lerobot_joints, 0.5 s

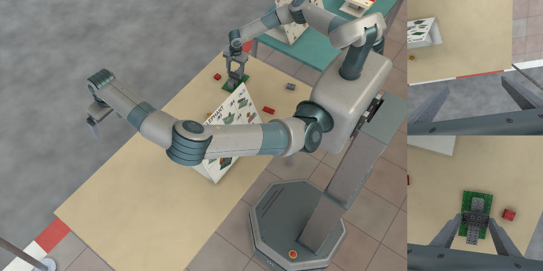R joints 75 30 -109 70 -94 61 -53, 681 -246 92, 0 0 -100, 99 11 0, 67. L joints -34 127 28 77 120 -74 6, 645 567 575, 21 0 -98, 0 100 0, 128. Torso joints 916. Base. Camera -126 924 1658, 37 -40 -84, -78 -63 -4
{"right_j1.pos": 74.8, "right_j2.pos": 29.7, "right_j3.pos": -108.8, "right_j4.pos": 69.9, "right_j5.pos": -94.4, "right_j6.pos": 60.8, "right_j7.pos": -52.9, "right_grip.pos": 53, "left_j1.pos": -34.4, "left_j2.pos": 126.9, "left_j3.pos": 28.4, "left_j4.pos": 77.3, "left_j5.pos": 120.2, "left_j6.pos": -73.7, "left_j7.pos": 6.1, "left_grip.pos": 100, "t1.pos": 916.5, "forward.pos": 0.0, "left.pos": 0.0, "turn_left.pos": 0.0}

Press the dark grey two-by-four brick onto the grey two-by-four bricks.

{"right_j1.pos": 79.5, "right_j2.pos": 37.8, "right_j3.pos": -110.7, "right_j4.pos": 98.3, "right_j5.pos": -103.2, "right_j6.pos": 64.7, "right_j7.pos": -14.8, "right_grip.pos": 42, "left_j1.pos": -34.4, "left_j2.pos": 126.9, "left_j3.pos": 28.4, "left_j4.pos": 77.3, "left_j5.pos": 120.2, "left_j6.pos": -73.7, "left_j7.pos": 6.1, "left_grip.pos": 100, "t1.pos": 916.2, "forward.pos": -0.1, "left.pos": -0.2, "turn_left.pos": 0.0}
